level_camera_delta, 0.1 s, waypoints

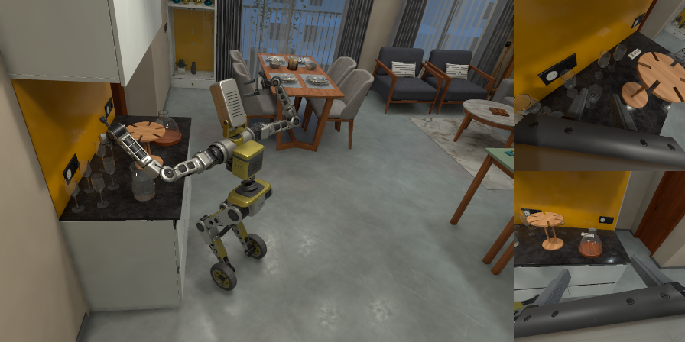R -8 797 2097, -93 37 9, -5 -35 94, 110. L -661 873 1437, -48 64 60, 78 0 63, 42. Base. Camera 1211, 5 57 82, 100 -9 0

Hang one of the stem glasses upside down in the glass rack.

R501500500 L499501499500500500500 B501500546
